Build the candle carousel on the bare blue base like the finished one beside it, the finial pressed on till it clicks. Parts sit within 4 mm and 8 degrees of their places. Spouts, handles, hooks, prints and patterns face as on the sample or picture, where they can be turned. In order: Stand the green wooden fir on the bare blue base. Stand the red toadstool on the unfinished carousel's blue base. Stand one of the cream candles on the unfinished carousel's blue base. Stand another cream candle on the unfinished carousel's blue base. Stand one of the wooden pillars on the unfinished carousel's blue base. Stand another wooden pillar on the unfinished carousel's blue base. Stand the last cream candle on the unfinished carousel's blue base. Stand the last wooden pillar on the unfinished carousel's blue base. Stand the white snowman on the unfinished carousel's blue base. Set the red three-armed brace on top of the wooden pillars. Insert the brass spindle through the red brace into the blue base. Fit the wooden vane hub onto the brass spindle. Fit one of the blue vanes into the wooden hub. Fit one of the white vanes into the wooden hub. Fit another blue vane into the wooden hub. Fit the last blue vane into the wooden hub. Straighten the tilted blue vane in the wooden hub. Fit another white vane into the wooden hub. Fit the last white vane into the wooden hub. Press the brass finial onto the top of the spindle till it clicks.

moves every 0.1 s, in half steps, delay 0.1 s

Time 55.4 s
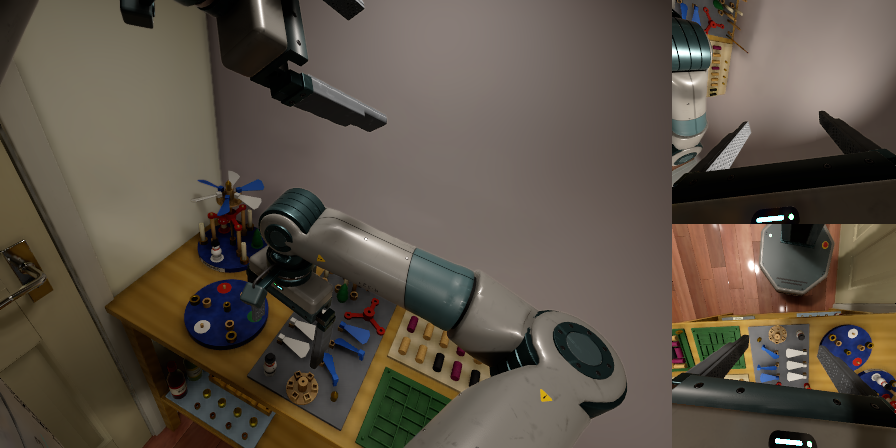C540 R497644338500600500420500560128e569586298 L513531353569544558476438575128e411510377

hold
hold
hold
hold
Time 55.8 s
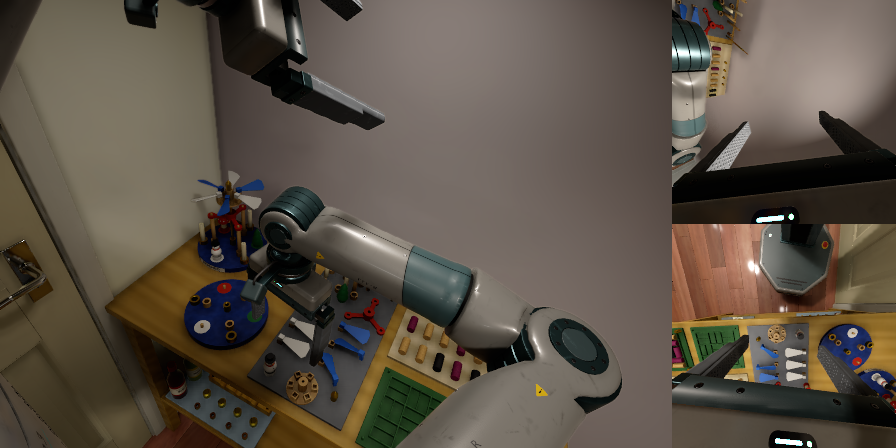C540 R496645340500600500420500560128e569586298 L513531355568544558476439575128e411511378

hold
hold
hold
R507504515500500500460
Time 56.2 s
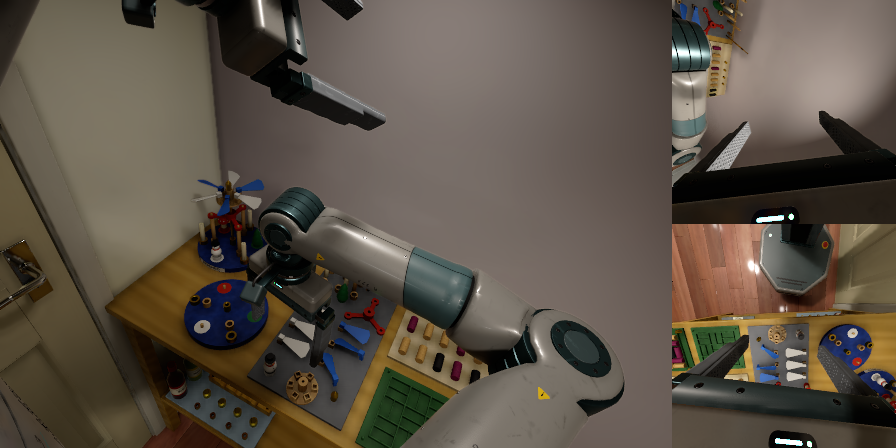C540 R496645340500600500420500560128e569586298 L513531354569544558476439575128e411511378

R516512533502498499460 L497498497
R530524563502496499460
R543534591503494497460
R552542612505492496462
